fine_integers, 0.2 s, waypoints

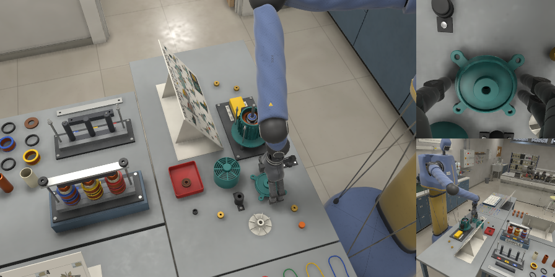R 631 -117 22, -1 1 -100, 0 100 1, 116, tips 0 -70 177, 15 68 178, -15 68 178. Base. Camera 1033 484 1357, -15 -54 -83, -96 27 0
63051,-11701,2245,-40,-31352,-184,11589,0,-7005,17654,1517,6819,17831,-1517,6848,17791,0,0,0

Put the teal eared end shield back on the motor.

63034,-11608,2250,-46,-31369,-206,11639,0,-7029,17650,1517,6816,17819,-1517,6808,17787,-2,1,0
